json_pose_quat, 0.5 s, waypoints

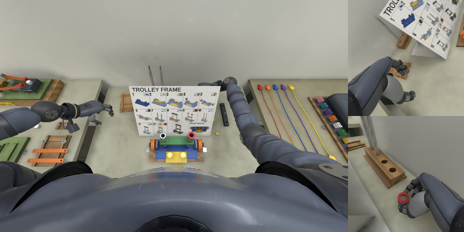R 595 -152 34, -25 44 -87, 87 50 0, 16, tips 15 24 124, 15 67 125, 7 44 69, -10 40 61, -21 39 55. L 380 350 143, 0 0 -100, -76 65 0, 50, tips 15 -14 125, 24 -79 125, 7 -80 125, -10 -40 66, -22 -39 60. Base. Head 0 63. Camera 113 0 691, 45 0 -89, 0 -100 0
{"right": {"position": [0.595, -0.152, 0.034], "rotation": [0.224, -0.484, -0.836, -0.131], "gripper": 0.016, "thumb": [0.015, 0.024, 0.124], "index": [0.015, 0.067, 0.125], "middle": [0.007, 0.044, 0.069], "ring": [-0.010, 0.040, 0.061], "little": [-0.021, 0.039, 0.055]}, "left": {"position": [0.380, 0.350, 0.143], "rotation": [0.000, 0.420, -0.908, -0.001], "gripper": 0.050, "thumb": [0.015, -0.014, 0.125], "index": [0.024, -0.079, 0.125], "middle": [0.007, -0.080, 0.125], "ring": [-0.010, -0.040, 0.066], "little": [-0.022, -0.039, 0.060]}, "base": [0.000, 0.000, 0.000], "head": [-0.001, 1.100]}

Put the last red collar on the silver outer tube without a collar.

{"right": {"position": [0.595, -0.150, 0.045], "rotation": [0.226, -0.482, -0.836, -0.131], "gripper": 0.002, "thumb": [0.015, 0.030, 0.123], "index": [0.016, 0.061, 0.124], "middle": [0.007, 0.045, 0.065], "ring": [-0.010, 0.041, 0.058], "little": [-0.021, 0.041, 0.053]}, "left": {"index": [0.024, -0.080, 0.125], "little": [-0.021, -0.039, 0.060]}}
